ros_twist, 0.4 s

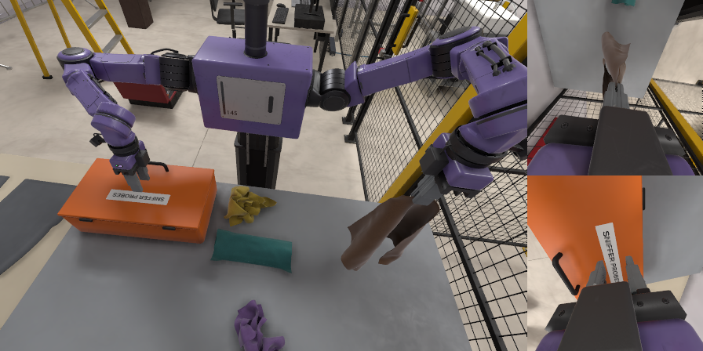R 371 -292 1064, 13 1 -99, 99 5 13, 38. L 454 392 1279, -1 0 -100, -100 1 1, 2. Base. Camera 754 105 1657, -62 -5 -78, -13 99 4

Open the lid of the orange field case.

right_twist: {linear: {x: 0.002, y: -0.077, z: -0.005}, angular: {x: 0.00, y: -0.07, z: 0.01}}
right_gripper: {position: 0.038}
left_twist: {linear: {x: 0.000, y: 0.000, z: 0.000}, angular: {x: 0.00, y: 0.00, z: 0.00}}
left_gripper: {position: 0.000}
cmd_vel: {linear: {x: 0.000, y: 0.000}, angular: {z: 0.000}}
